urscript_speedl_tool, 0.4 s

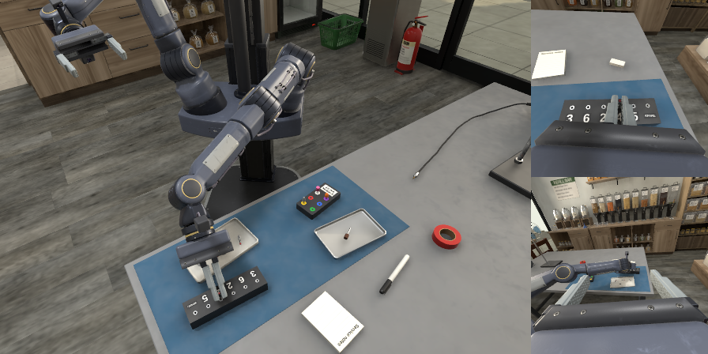R -413 324 774, 65 22 -72, -74 3 -67, 110. L -126 649 351, 31 61 -73, -92 0 -39, 6. Camera 701, -3 68 73, 100 4 0

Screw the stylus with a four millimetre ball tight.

speedl(in_tool([0.000, 0.000, 0.001, 0.00, 0.00, 0.00]), a=5) # right
rq_move(0) # right
speedl(in_tool([0.001, -0.002, 0.001, -0.20, 0.01, 0.15]), a=5) # left
rq_move(249) # left
